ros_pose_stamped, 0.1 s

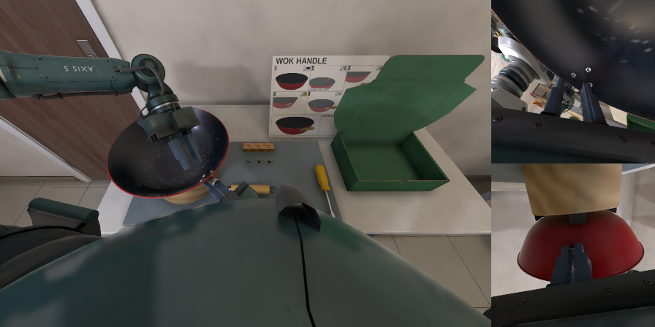R 303 153 948, 52 85 -7, -85 51 -13, 7. L 317 194 1016, -52 -50 -70, 85 -41 -34, 25. Base. Head 12 55. Camera 100 15 1365, 56 12 -82, 21 -98 0
right_pose: {position: {x: 0.3032, y: 0.1530, z: 0.9478}, orientation: {x: -0.397, y: 0.612, z: 0.292, w: 0.618}}
right_gripper: {position: 0.0069}
left_pose: {position: {x: 0.3171, y: 0.1945, z: 1.0159}, orientation: {x: 0.744, y: 0.542, z: -0.386, w: 0.054}}
left_gripper: {position: 0.0253}
base: {forward: 0.0000, left: 0.0000, turn_left: 0.000}
head: {pan: 0.210, tilt: 0.961}

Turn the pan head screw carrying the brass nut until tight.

right_pose: {position: {x: 0.3033, y: 0.1534, z: 0.9479}, orientation: {x: -0.397, y: 0.612, z: 0.293, w: 0.618}}
right_gripper: {position: 0.0000}
left_pose: {position: {x: 0.3212, y: 0.1998, z: 1.0039}, orientation: {x: 0.585, y: 0.681, z: -0.440, w: 0.007}}
base: {forward: -0.0002, left: 0.0000, turn_left: 0.000}
